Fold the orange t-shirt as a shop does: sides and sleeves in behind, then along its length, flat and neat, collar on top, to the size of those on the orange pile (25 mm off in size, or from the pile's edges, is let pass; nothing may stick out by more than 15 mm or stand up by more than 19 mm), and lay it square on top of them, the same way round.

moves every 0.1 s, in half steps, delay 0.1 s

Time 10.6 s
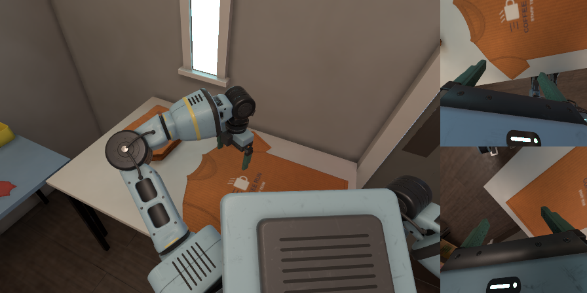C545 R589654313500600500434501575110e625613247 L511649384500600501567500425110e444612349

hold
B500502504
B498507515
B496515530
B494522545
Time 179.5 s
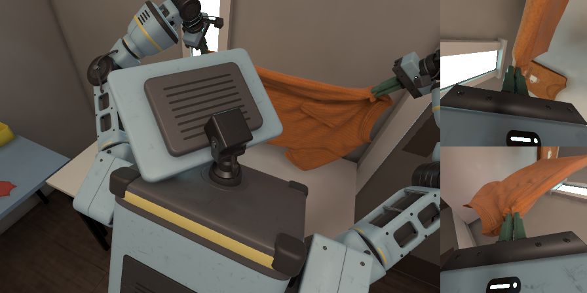C545 R617597408458580544425443533005e624603326 L483597470523582552467557424004e415596411

hold
hold
L498498499
hold
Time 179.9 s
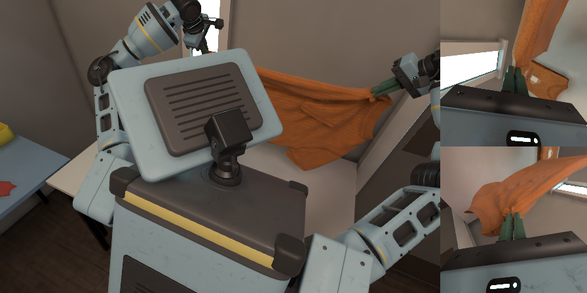C545 R617598409458580544425443533005e624603327 L483597470523582553467557425004e415597412

hold
hold
hold
hold
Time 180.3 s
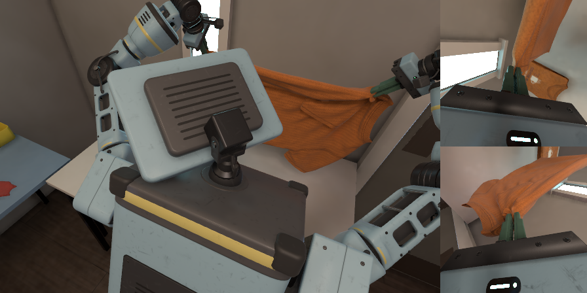C545 R617598409458580544425443533005e624603327 L483597470523582553467557425004e415597412

hold
hold
hold
hold
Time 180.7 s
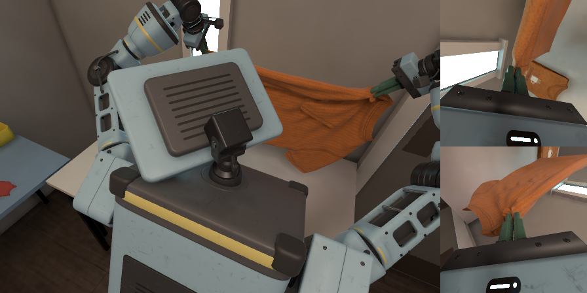C545 R617598409458580544425443533005e624603327 L483597470523582553467557425004e415597412

hold
hold
hold
hold
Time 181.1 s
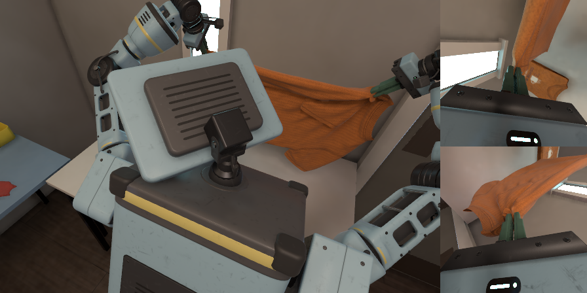C545 R617598409458580544425443533005e624603327 L483597470523582553467557425004e415597412

hold
hold
hold
hold
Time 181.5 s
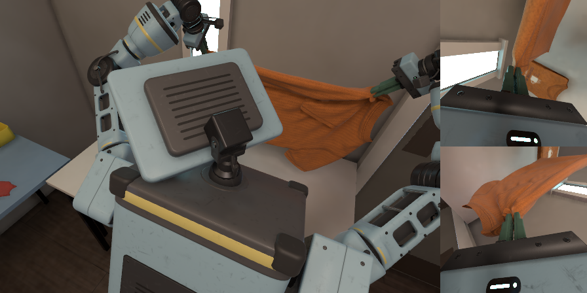C545 R617598409458580544425443533005e624603327 L483597470523582553467557425004e415597412

hold
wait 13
R502508504 L501508503
R504518505 L502518505499500502500
R505524507 L502526508497498501500
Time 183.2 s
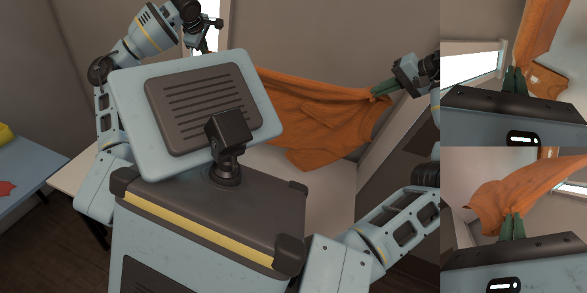C545 R617598409458580544425443533005e624603327 L483597470523582553467557425004e415597412

R505526507499498497500 L502526508497498501500
R506532506 L500532504497500501500
R503536502498500499500e511516488 L499538502496500502500
R504542498497500501500 L498542499496500502500e488510500
